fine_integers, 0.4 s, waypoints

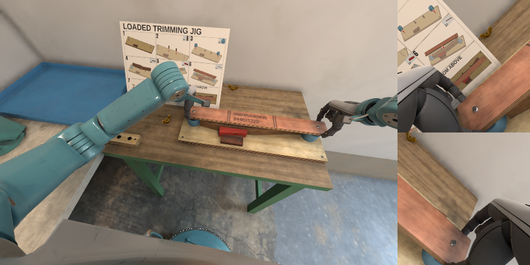R 555 -347 75, 0 0 -100, 100 -1 0, 34, tips 15 13 124, 15 78 125, 6 45 63. L 555 110 74, 0 0 -100, -100 0 0, 33, tips 15 -14 124, 15 -79 125, 6 -45 63. Base. Camera 170 12 488, 57 10 -82, 17 -99 0
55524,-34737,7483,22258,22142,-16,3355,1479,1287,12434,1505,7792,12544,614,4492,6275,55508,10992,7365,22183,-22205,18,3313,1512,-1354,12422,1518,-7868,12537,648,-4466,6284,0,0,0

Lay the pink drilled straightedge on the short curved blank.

55497,-34762,6327,22249,22143,-18,1816,1601,3368,12141,1712,5829,12164,615,4494,6266,55539,10964,6234,22176,-22222,43,1759,1650,-3300,12113,1710,-5938,12223,648,-4468,6275,6,-13,0
